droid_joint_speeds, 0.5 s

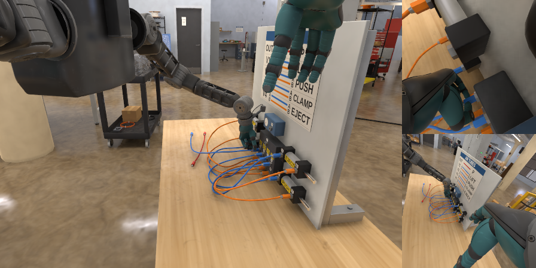R joints 107 62 -94 95 -53 75 148, 512 -243 513, -17 7 -98, 39 92 0, 96, tips 15 -12 123, 21 106 124, 4 106 125, -13 107 122. L joints 5 53 -25 92 47 -67 136, 482 408 70, 42 -52 -75, 25 -72 64, 2, tips 15 -35 106, 18 -58 109, 7 -45 63, -10 -43 56. Torso joints 570. Base. Camera 478 -629 575, -22 90 -38, 97 24 0

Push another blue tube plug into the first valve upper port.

[0.00, 0.00, 0.00, 0.00, 0.00, 0.00, 0.00, 0.00, 0.000, 0.000, 0.000, 0.000, 0.000, 0.000, 0.000, 0.000, 0.000, 0.000, 0.000, 0.000, 0.01, 0.00, 0.00, 0.00, 0.00, 0.00, 0.00, 0.90, -0.008, 0.049, 0.024, -0.009, -0.048, 0.028, 0.000, 0.000, 0.000, 0.000, 0.000, 0.000, 0.000, -0.001, 0.000, 0.001]
